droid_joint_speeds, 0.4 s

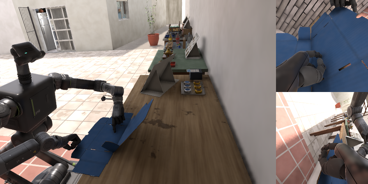R joints 62 69 -71 135 77 -38 -52, 374 -127 -12, 47 17 -86, -22 97 7, 0, tips 32 78 94, 29 110 121, 6 40 64, -10 37 58, -22 37 55. L joints 72 40 -60 94 89 -63 -45, 545 96 5, 18 -7 -98, -9 99 -9, 0, tips 33 -78 94, 29 -114 120, 5 -40 64, -10 -38 59, -22 -38 54. Torso joints 170. Base. Camera 910 -783 664, -22 88 -42, 97 21 -8

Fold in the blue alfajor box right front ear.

[0.11, -0.04, 0.07, -0.08, 0.19, -0.10, -0.07, 1.00, 0.000, 0.000, 0.000, 0.000, 0.000, 0.000, 0.000, 0.000, 0.000, 0.000, 0.000, 0.000, 0.000, 0.000, 0.000, 0.00, 0.00, 0.00, 0.00, 0.00, 0.00, 0.00, 1.00, 0.000, 0.000, 0.000, -0.001, 0.009, 0.003, 0.000, 0.000, 0.000, 0.000, 0.000, 0.000, 0.000, 0.000, 0.000, 0.000, 0.000, 0.000, 0.000]
